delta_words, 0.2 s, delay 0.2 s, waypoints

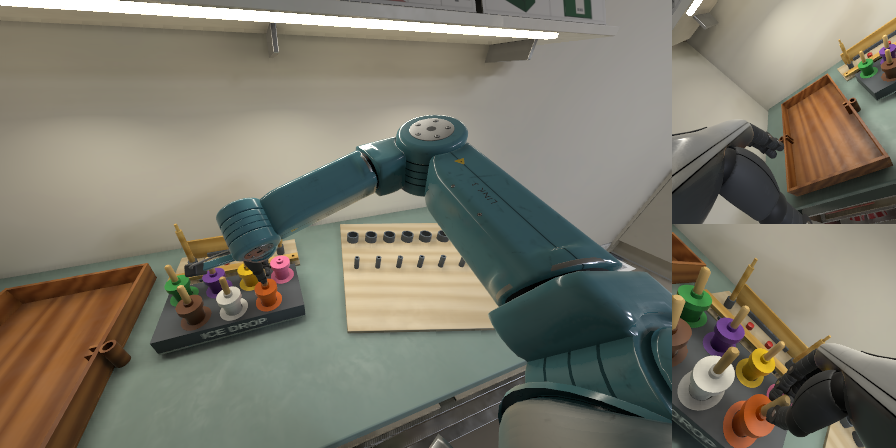R -163 366 357, 1 100 4, -30 -3 95, 5, tips 15 36 124, 24 56 126, 6 55 125. L -485 188 -103, 0 100 0, 62 0 -79, 96, tips 15 12 123, 21 -106 124, 4 -106 125. Base. Head -38 33. Camera 504, 0 54 84, 100 0 0

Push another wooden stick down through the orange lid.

R up 1 tipaway 0 open 1t500499500i500501500m500501500 L right 0 tipaway 0 B500500500
